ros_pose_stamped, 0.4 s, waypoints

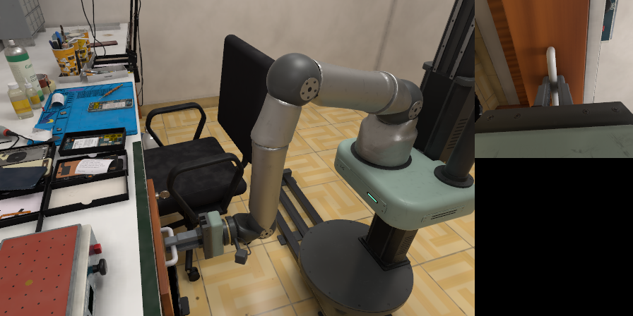R 664 91 38, 100 0 0, 0 0 100, 12. Camera 661 588 614, -25 -78 -57, -95 30 0
pose: {position: {x: 0.6635, y: 0.0914, z: 0.0380}, orientation: {x: 0.499, y: 0.501, z: 0.500, w: 0.500}}
gripper: {position: 0.0117}

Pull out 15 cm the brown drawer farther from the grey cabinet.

pose: {position: {x: 0.5950, y: 0.0915, z: 0.0361}, orientation: {x: 0.501, y: 0.502, z: 0.499, w: 0.498}}
gripper: {position: 0.0001}
